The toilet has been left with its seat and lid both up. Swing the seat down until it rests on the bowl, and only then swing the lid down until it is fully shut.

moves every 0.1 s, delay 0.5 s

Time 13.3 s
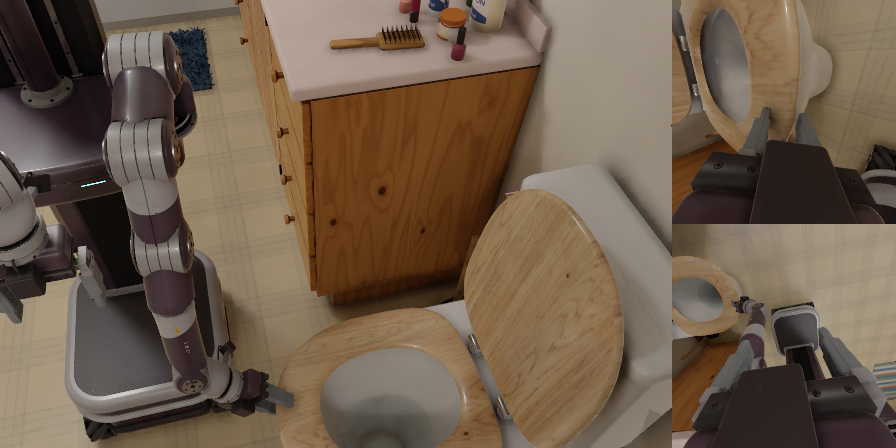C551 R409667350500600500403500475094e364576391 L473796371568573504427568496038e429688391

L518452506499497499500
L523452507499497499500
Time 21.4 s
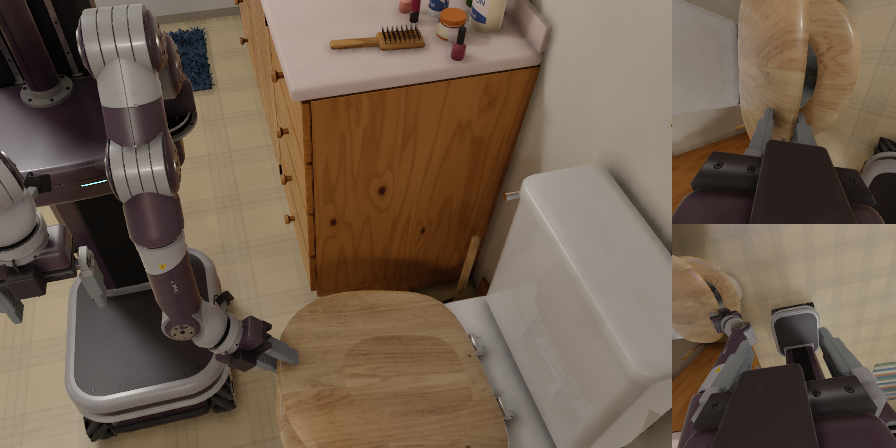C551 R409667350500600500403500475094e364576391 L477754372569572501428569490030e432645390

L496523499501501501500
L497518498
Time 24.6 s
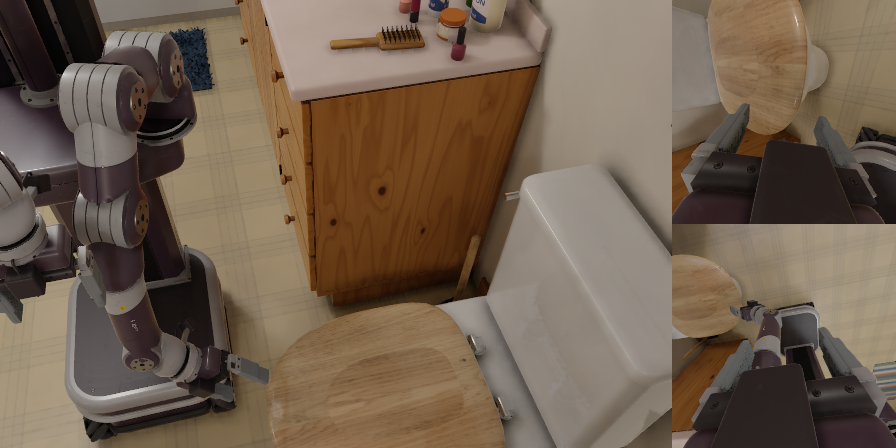C551 R409667350500600500403500475094e364577391 L458770369568573504427568496094e418661384

hold
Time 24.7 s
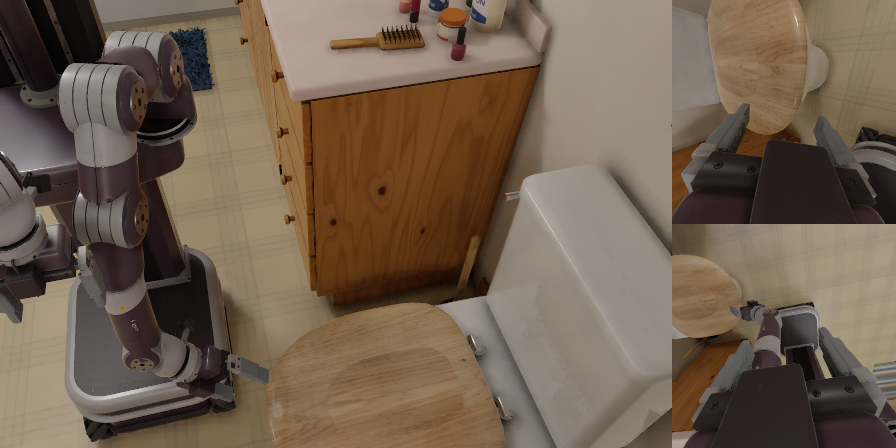C551 R409667350500600500403500475094e364577391 L458770369568573504427568496094e418661384

hold
hold
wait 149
done
